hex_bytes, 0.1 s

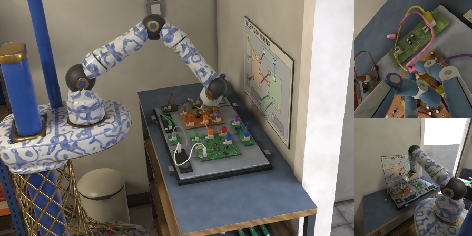R 70 969 1870, -11 62 78, 44 73 -52, 21, tips 0 28 102, 7 9 147, -15 3 146. Base. Camera 1053, -3 49 87, 100 6 0

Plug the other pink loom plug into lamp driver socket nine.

7FD80280A800800800F5D800800800800800800800800800800800800
